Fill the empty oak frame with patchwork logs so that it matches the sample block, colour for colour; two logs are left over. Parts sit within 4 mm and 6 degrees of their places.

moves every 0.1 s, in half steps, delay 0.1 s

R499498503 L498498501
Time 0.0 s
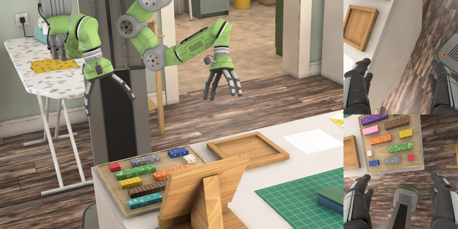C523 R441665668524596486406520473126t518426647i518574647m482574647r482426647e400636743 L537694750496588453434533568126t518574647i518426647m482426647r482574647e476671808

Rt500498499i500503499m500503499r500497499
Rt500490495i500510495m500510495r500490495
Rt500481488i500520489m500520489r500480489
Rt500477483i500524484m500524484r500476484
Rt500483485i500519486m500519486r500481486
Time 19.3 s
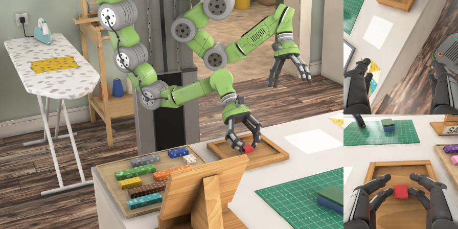C523 R551706666527564428406500465041t518471647i518528647m482527646r482474646e473691751 L600683749501588452427533559126t518574647i518426647m482426647r482574647e535669793

R496476502i500501500r500498501
R491462500
R483454498
R462454492497500499500
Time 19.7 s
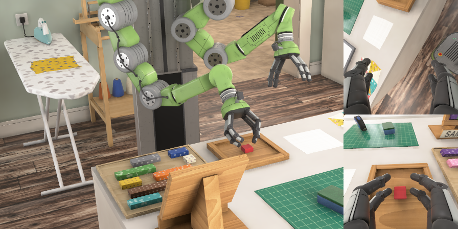C523 R550700666527564428407500465042t518471647i518529647m482528646r482471647e473690750 L600683749501588452427533559126t518574647i518426647m482426647r482574647e535669793

R434458485
R410468479497500499500
R399480475
R395492475
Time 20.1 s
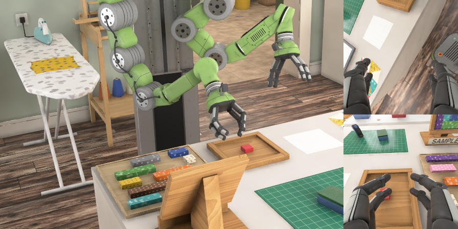C523 R535693662528563427407500464042t518471647i518529647m482528646r482471647e468691750 L600683749501588452427533559126t518574647i518426647m482426647r482574647e535669793

R395498475497500499500
R398508476
R402516476497500499500
R416522481
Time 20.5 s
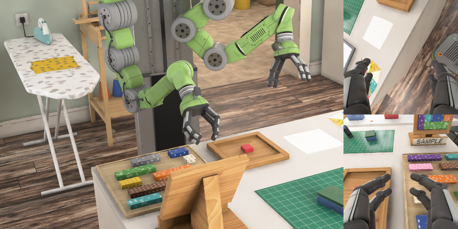C523 R514693657529562427407500464042t518471647i518529647m482528646r482471647e456694754 L600683749501588452427533559126t518574647i518426647m482426647r482574647e535669793

R439526486497500499500
R463524494
R483514498498500501500
hold
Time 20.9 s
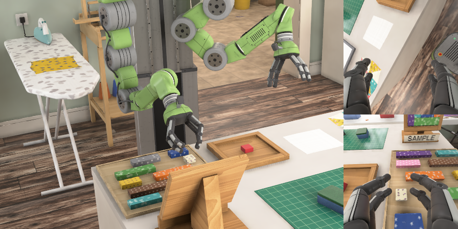C523 R502698654529561426407500463042t518471647i518529647m482528646r482471647e450696758 L600683749501588452427533559126t518574647i518426647m482426647r482574647e535669793

hold
hold
hold
R500514504500498500500
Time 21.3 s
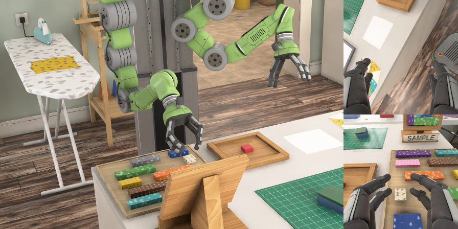C523 R502699653529560426407500463042t518471647i518529647m482528646r482471647e449697759 L600683749501588452427533559126t518574647i518426647m482426647r482574647e535669793

R503530505500496500500
R502534504
R499528503
R499516503
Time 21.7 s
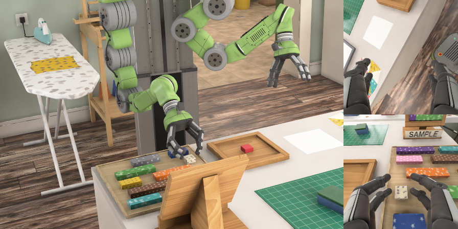C523 R503704654530561426408500462042t518471647i518529647m482528646r482471647e448697761 L600683749501588452427533559126t518574647i518426647m482426647r482574647e535669793

R499506503
hold
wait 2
Rt500505500i500495500m500496500r500505500
hold
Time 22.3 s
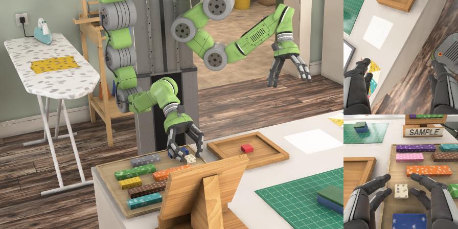C523 R503706654530561426408500462042t518471647i518529647m482528646r482471647e448697762 L600683749501588452427533559126t518574647i518426647m482426647r482574647e535669793

Rt500505500i500495500m500496500r500505500
Rt500502500i500498500m500499500r500502500
Rt500508498i500488497m500489498r500512497
Rt500501500i500498500m500499500r500502500
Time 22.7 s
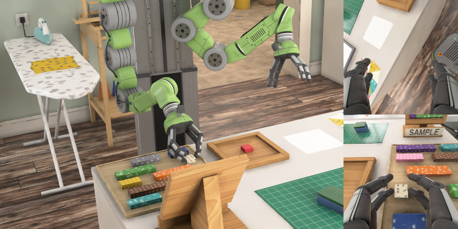C523 R503706654530561426408500462031t518477647i518524647m482524646r482476647e448697762 L600683749501588452427533559126t518574647i518426647m482426647r482574647e535669793

R498492501m500499500
R498480501m500499500
R505466502
R518458504
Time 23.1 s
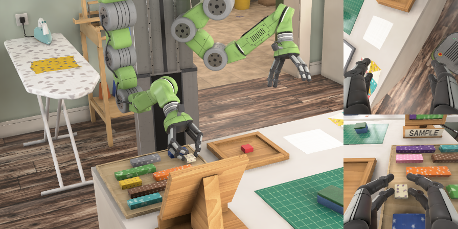C523 R503704654530560426408500462027t518478647i518521647m482523646r482477647e448697761 L600683749501588452427533559126t518574647i518426647m482426647r482574647e535669793

R539456507m500498500
R568460505
R590472508m500497500
R601480508
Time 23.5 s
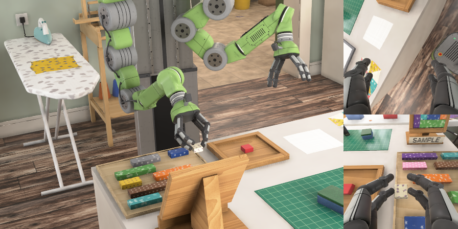C523 R511696655530561426408500462028t518478647i518521647m482523647r482477647e453695756 L600683749501588452427533559126t518574647i518426647m482426647r482574647e535669793

R607490510
R607498510r500502499
R603506512499502498500
R598512510
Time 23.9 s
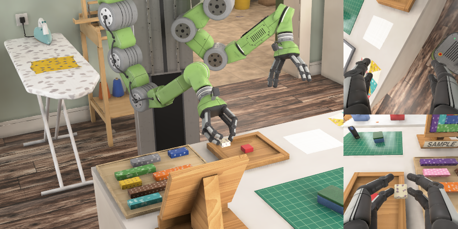C523 R534694656530561426407499462028t518478647i518521647m482522647r482477647e465691749 L600683749501588453427533559126t518574647i518426647m482426647r482574647e535669793

R583522509
R560528507r500503500
R534524505
R513512503
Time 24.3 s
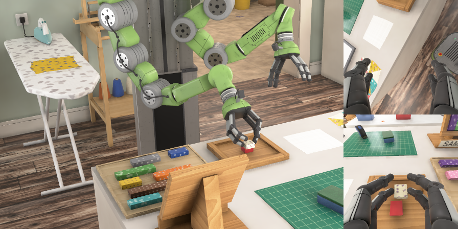C523 R552698658529560426407499463028t518478647i518521647m482522647r482477647e475687747 L600683749501588452427533559126t518574647i518426647m482426647r482574647e535669793

Rr500503499
hold
Rm500497499r500503499
hold
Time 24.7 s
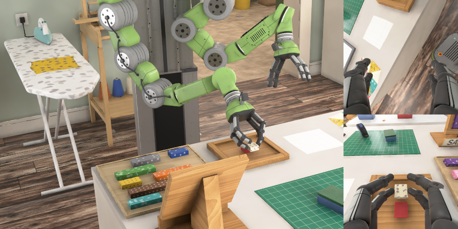C523 R554700658529560426407500463028t518478647i518521647m482523647r482478647e476687747 L600683749501588452427533559126t518574647i518426647m482426647r482574647e535669793

hold
R496510502r500503499
R497520504500498500500
R496524505
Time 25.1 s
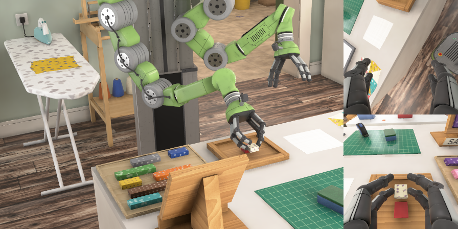C523 R554701658530560426407500463028t518478647i518521647m482522647r482478647e476687747 L600683749501588452427533559126t518574647i518426647m482426647r482574647e535669793

R496520505m500497499
R496514505
R497506506
hold
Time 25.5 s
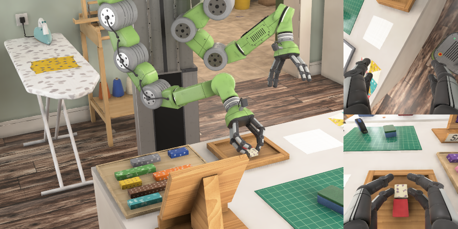C523 R554705659530560426407500462028t518478647i518521647m482522647r482478647e474689748 L600683749501588452427533559126t518574647i518426647m482426647r482574647e535669793

R497500504r500504499
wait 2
R498500501t500497500i500503500m500499499r500501499
R498502501t500492500i500509500m500506499r500494500
Rt500487500i500514500m500513499r500487500
